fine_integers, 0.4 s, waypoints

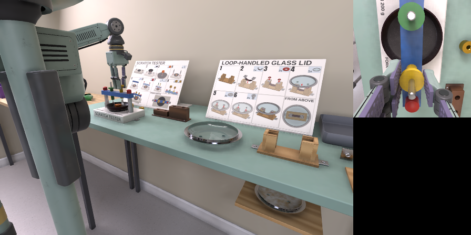R 652 135 162, 0 0 -100, 97 -25 0, 27. Base. Camera -67 -413 274, 89 33 -31, 34 -94 -2
65174,13491,16198,24827,19211,25,2725,0,0,0

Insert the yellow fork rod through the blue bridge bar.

65122,13538,14730,24817,19203,29,1931,-12,-4,0
